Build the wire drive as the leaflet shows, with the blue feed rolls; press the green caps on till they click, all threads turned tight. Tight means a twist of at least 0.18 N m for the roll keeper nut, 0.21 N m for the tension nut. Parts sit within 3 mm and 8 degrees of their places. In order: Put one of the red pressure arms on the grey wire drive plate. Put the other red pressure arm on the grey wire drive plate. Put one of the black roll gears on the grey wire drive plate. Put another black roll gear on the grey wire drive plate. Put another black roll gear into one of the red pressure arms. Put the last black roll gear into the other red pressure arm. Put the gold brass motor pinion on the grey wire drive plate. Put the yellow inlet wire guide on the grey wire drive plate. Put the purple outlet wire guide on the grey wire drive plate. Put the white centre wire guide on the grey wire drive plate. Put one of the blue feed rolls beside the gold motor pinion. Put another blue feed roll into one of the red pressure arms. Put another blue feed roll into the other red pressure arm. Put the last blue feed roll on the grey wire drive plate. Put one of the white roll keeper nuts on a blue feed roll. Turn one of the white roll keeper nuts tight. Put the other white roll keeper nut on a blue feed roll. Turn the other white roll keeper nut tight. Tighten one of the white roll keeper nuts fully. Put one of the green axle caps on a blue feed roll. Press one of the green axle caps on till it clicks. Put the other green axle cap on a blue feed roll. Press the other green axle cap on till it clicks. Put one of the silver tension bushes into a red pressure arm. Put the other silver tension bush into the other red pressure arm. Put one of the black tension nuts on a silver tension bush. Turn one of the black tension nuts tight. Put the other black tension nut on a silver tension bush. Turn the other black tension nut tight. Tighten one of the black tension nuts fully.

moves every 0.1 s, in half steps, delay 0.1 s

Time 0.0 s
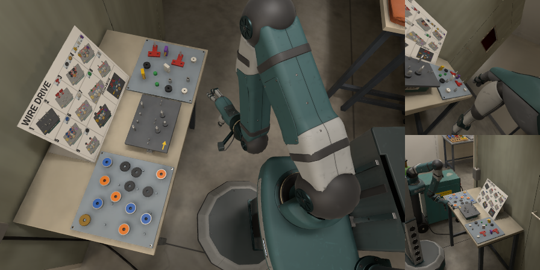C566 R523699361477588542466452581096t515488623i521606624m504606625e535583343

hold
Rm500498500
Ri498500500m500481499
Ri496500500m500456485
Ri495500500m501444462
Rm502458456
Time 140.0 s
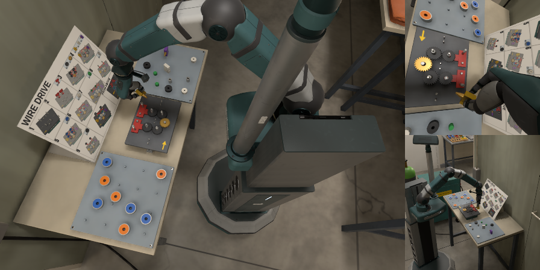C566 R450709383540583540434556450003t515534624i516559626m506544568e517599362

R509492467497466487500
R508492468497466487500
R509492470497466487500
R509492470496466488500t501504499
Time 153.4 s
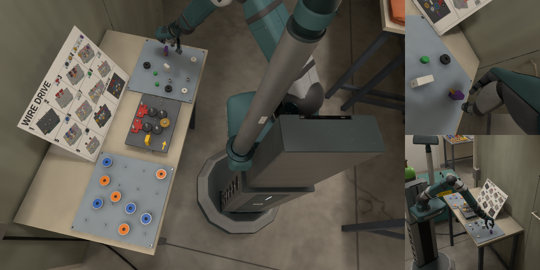C566 R473720456512594532406500535014t515527625i515567625m506544574e534600394

R500496500
R500472500
R500444500
R500420500
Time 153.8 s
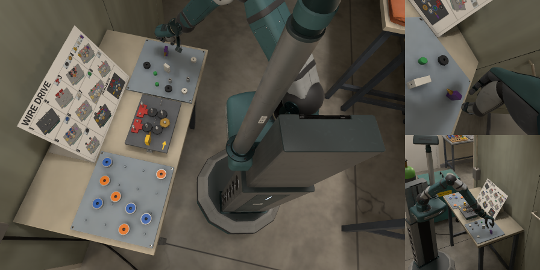C566 R473716456512594532406500535014t515527625i515567625m506544574e535599393

R500408500
R498398501
R494410502
R491480505
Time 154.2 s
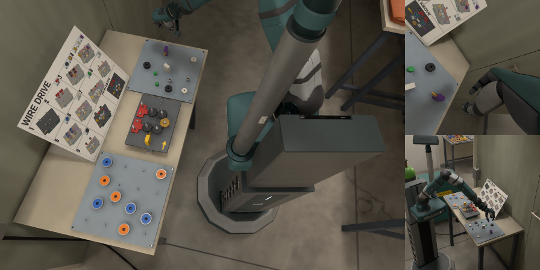C566 R473695456512594532406499535014t515527625i515567625m506544574e542589386

R489556506
R489598506500498500500
R491604502
R497598500
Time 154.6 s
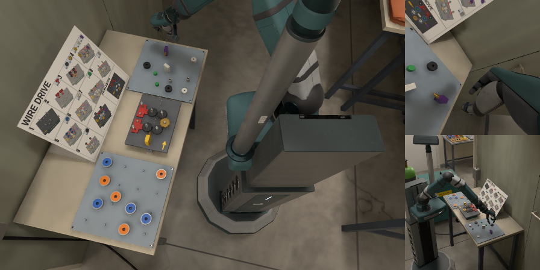C566 R470708457512594532406500534014t515527625i515567625m506544574e538593389

R497590500
R497578500500500500500
R499562498
R502544499
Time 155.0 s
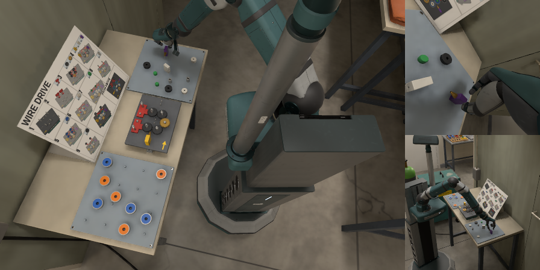C566 R470726457512594532406500534014t515527625i515567625m506544574e531605396

R502530499
R500516500
hold
hold
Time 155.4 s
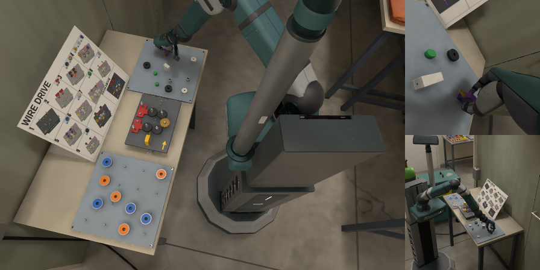C566 R470732457512594532406500534014t515527625i515567625m506544574e529610398

Rt500507500i500496500
hold
Rt500507500i500495500
Rt499506499i500495500
Rt500506499i501495500
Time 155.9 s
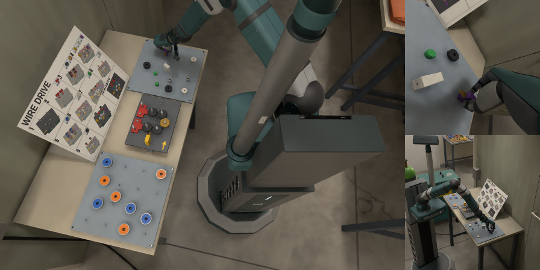C566 R470732457512594532406500534007t515532625i515564625m506544574e529610398

Rt500503500i500497500
Rt501503499i501496499m500500499
Rm500500497
R500500500t501506498i501494498
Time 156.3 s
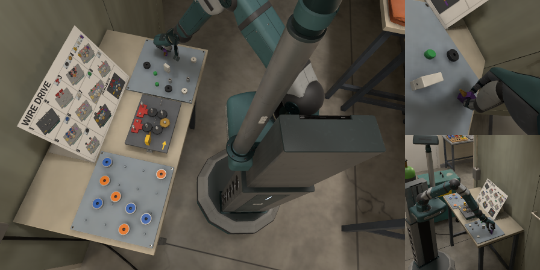C566 R470732457512594532406500534003t515535625i515561626m506544574e529610398

Rt500506499m500500497
Rm500500497
hold
hold
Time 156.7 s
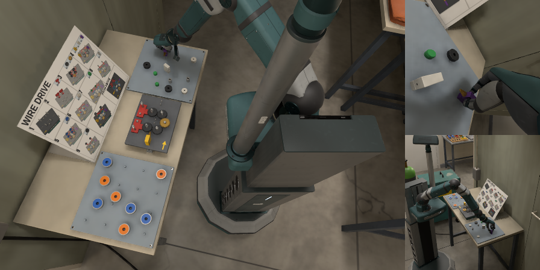C566 R470732457512594532406500534002t516535625i516560625m506544571e529610398

R499480493
R499462483498500501500
R499452457498498501500
R499448437497496502500
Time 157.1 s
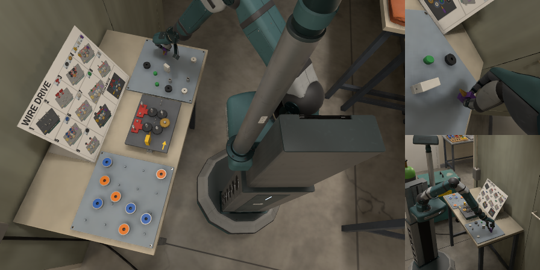C566 R470727454511594532406499534002t515535625i516561625m507544569e530606396

R497448426497494502500
R497452423496494501500
R497458431496494501500
R498468446496496501500
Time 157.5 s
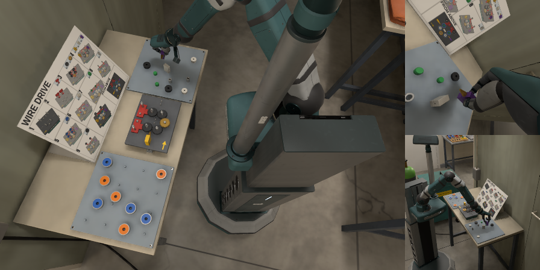C566 R469716438508595530404498529002t516535625i516561625m507544569e533595386

R498484468
R498496488
hold
R499500498500500500500
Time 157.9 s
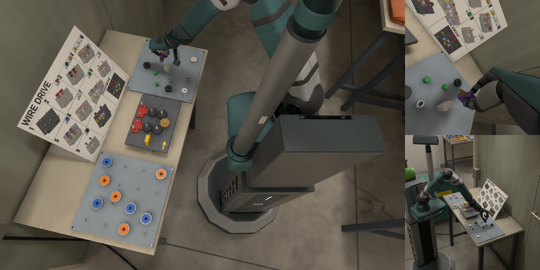C566 R469713433507596529404498528002t515535625i516561625m507544569e535590382

B499500500
B492500500
B480500500
B466500500
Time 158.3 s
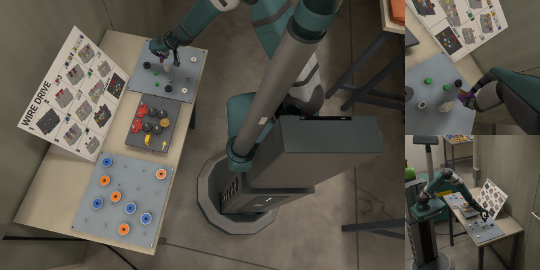C566 R469713431507596528404498528002t515535625i516561625m507544569e535590380

B454500500
B446500500
R502498499 B442500499
B441500499
